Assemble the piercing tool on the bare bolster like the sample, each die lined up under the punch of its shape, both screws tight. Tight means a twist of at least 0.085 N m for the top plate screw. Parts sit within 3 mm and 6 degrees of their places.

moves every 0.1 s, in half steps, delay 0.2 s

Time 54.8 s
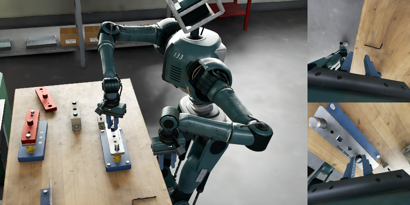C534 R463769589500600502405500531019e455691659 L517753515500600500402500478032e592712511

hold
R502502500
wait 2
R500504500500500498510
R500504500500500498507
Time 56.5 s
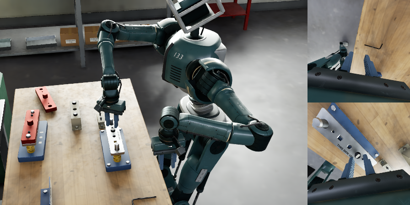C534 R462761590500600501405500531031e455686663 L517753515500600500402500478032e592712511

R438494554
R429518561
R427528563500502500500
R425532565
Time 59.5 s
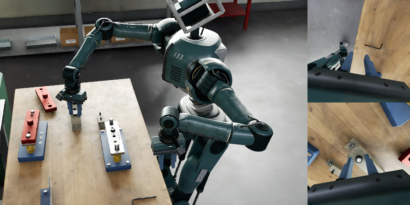C534 R416778627500600500406500533028e447699692 L517753515500600500402500478032e592712511

hold
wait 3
R500492500
R500480500
R500464500
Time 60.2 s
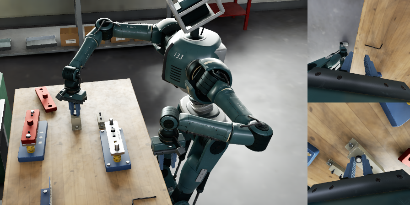C534 R416778627501600500406501533019e447699692 L517753515500600500402500478032e592712511

R500452500
R500444500
R500442498
R504444494
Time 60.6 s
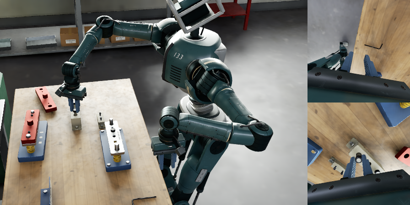C534 R416770627500600500406500533019e448695693 L517753515500600500402500478032e592712511

R513450487
R530460470
R550472452
R565480435500498502500e505476456
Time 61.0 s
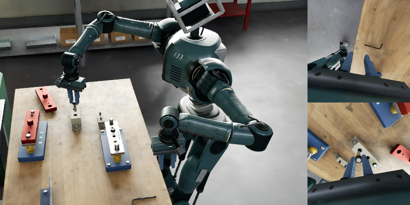C534 R418759626500600500406501533019e449690693 L517753515500600500402500478032e592712511

R574488425e506480446
R578490422500498500500e508484440
R578490422e511488437
R578490424
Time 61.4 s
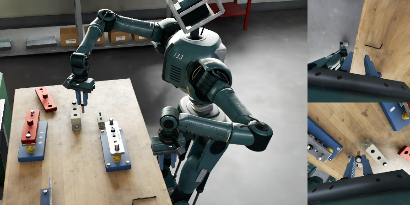C534 R432755612500600500405500532019e450685682 L517753515500600500402500478032e592712511

R578488424
R578488422500498500500
R578492424
R571500429498498500500
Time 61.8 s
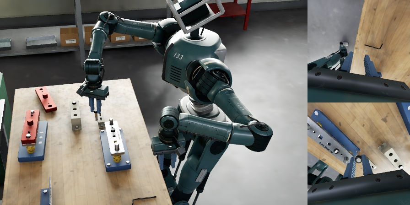C534 R449753596500600500405500532019e454684668 L517753515500600500402500478032e592713511

R561510440
R541518457
R526520476
R511514491
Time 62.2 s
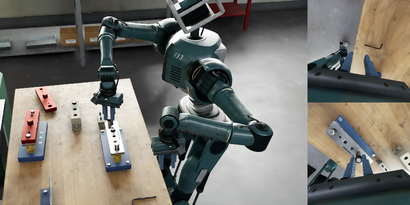C534 R463754582500600500405500530019e459685655 L517753515500600500402500478032e592713511

hold
hold
R500500500
hold
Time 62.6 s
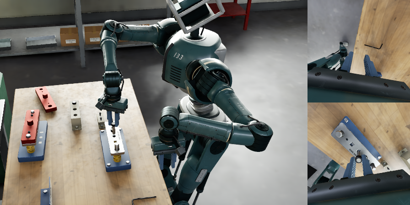C534 R465756580500600500405500530019e459686654 L517753515500600500402500478032e592713511

R500504500
R500508500
R500514500502500498500
R500518500
R500522500
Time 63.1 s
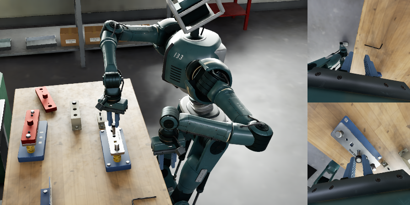C534 R466758580501600500405501530019e459687654 L517753515500600500402500478032e592713511

R500526500
R500534500
R500540500
R500540500
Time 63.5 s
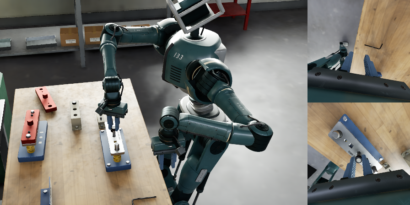C534 R466763580501600501405501530019e459690653 L517753515500600500402500478032e592713511

R500534500
R500522500
R500512500
hold
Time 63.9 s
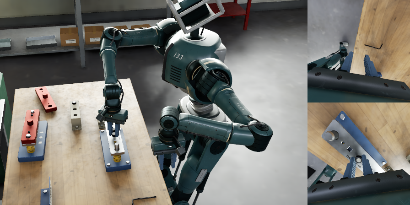C534 R466771580501600501405501531019e458694652 L517753515500600500402500478032e592713511

hold
R500504500500500500510
R500504500500500500507
L500500500
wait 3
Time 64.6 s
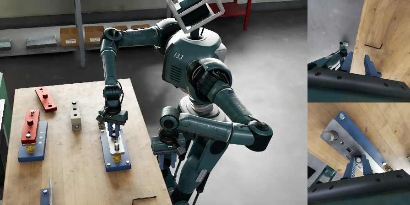C534 R466771580501600501405501531023e458694652 L517753515500600500402500478032e592713511

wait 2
R500490500
R500478502
R496454506500498500500
R491438513500498500508
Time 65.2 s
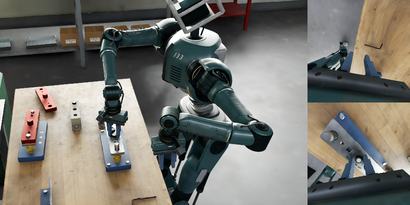C534 R466770580501600501405501531026e458693652 L517753515500600500402500478032e592713511

R480432527500496500500e493454536
R469440544500492500500
R453464561500490500500
R446494574500488500500
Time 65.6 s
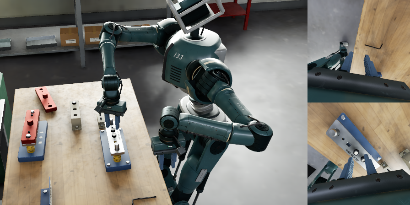C534 R463757584501600501404501528034e457685659 L517753515500600500402500478032e592712511

R440514582500486500500
R438520586500484500500
R438522586500484500500
R437524588502486500500
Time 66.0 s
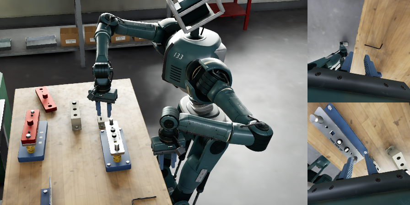C534 R451756600500600500402500519034e451685676 L517753515500600500402500478032e592712511

R438524586502486500500
R436522585500486500500
R436522585500486500500
R437522588500486500500
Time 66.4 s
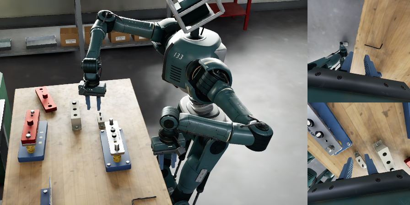C534 R437761618500600500400500508034e449689692 L517753515500600500402500478032e592712511

R438522586502486500500e506512561
R438522586502486500500e508510555
R438522582500486500500
R444520576500486500500
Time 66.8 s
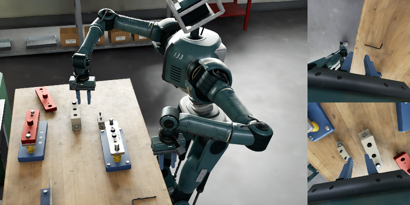C534 R423766636500600500400500498034e449692705 L517753515500600500402500478032e592712511

R458514559500490500500
R473510538500494500500
R487504517
R496502504
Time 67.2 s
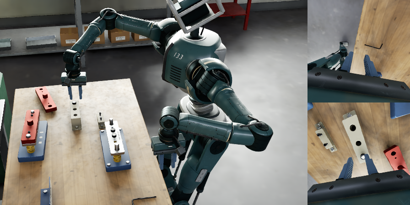C534 R413769650500600500401500490034e451695712 L517753515500600500402500478032e592713511

hold
hold
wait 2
R498506500500498500500
R498512500
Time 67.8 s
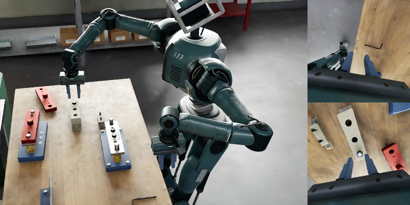C534 R412770651500600500401500489034e451695713 L517753515500600500402500478032e592712511

R498522500
R496526500
R496528500
R498526498500498500500
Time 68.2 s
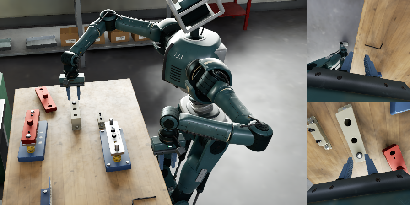C534 R411774651500600500401500488034e450697712 L517753515500600500402500478032e592712511

R500518500
R500510500
hold
R500502500
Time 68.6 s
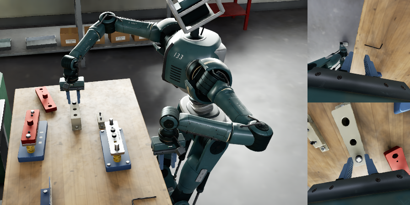C534 R411778651500600500401500487034e450699711 L517753515500600500402500478032e592712511

R500500500500500500466
hold
hold
hold
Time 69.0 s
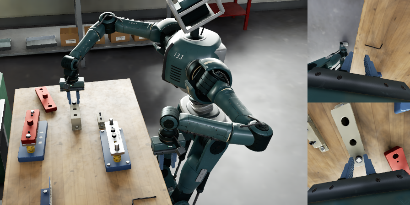C534 R411778651500600500401500487019e450699711 L517753515500600500402500478032e592712511

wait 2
R500492500
R500482500
R500464500
R500450500
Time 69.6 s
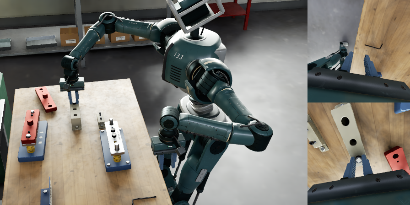C534 R411777651500600500401500487019e450699711 L517753515500600500402500478032e592713511

R498440500
R500440498e506466502
R507444490500502500500
R514450479500504500500
